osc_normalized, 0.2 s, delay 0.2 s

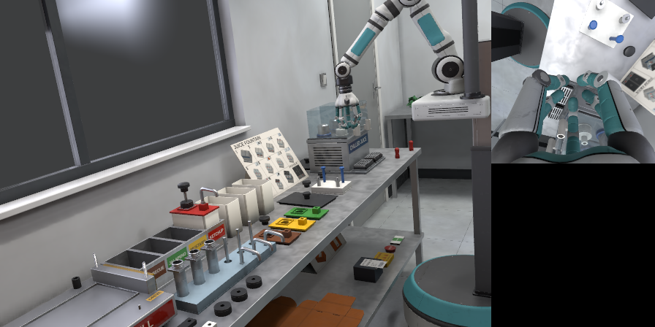R 460 159 269, -4 2 -100, 86 -51 -4, 32, tips 0 -24 146, 23 -7 147, 14 20 146, -14 19 146, -23 -7 147. Base. Camera -358 2140 616, 57 -79 -21, -82 -56 -14

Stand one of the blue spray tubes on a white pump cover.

[0.012, 0.238, -0.231, -0.015, -0.025, -0.052, 0.60, 0.000, 0.000, 0.000, 0.000, 0.000, 0.000, 0.000, 0.000, 0.000, 0.000, 0.000, 0.000, 0.000, 0.000, 0.000, 0.000, 0.000, 0.000]
